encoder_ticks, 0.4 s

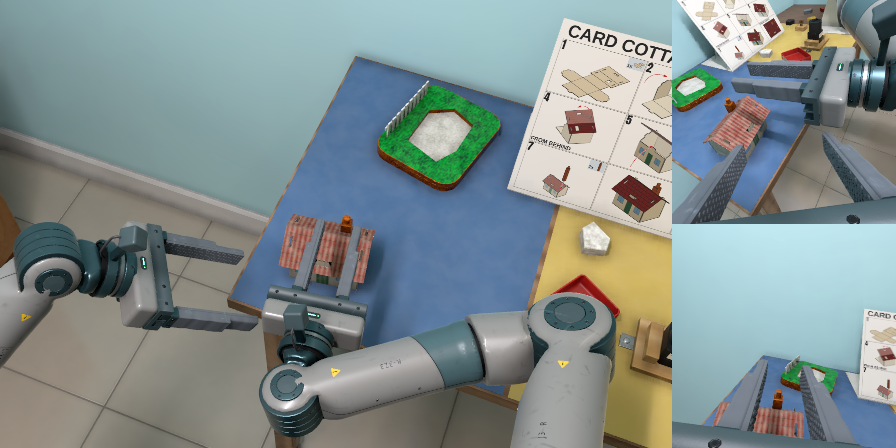R joints 74 27 -102 126 -16 -116 -80, 664 -138 177, 97 -25 -6, -25 -97 -1, 40. L joints 47 27 -35 115 -103 77 -16, 586 -3 163, 17 -80 -58, -98 -21 0, 94. Torso joints 626. Base. Camera 54 -89 1094, 56 -4 -82, -4 -100 3
2895,2355,885,3482,1870,732,1134,40,2580,2359,1647,3359,878,2921,1869,94,626,0,0,2048

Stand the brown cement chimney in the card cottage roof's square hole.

2879,2359,902,3486,1847,734,1112,40,2581,2358,1647,3359,878,2921,1870,94,626,0,0,2048
